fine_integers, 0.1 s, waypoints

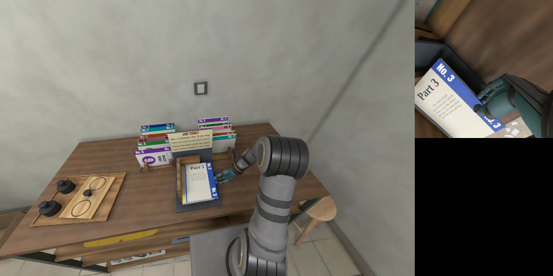R 393 35 65, 0 95 -30, -1 -30 -95, 12, tips 13 27 104, 18 52 105, 3 52 105. Base. Camera 22 144 695, 73 -13 -67, -17 -99 0
39335,3510,6450,-18800,97,30,1237,1257,2693,10417,1803,5171,10487,318,5211,10509,0,0,0

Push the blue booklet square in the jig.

40007,5749,6462,-18799,108,37,1280,1263,2633,10417,1805,5223,10467,318,5188,10506,-5,-65,0
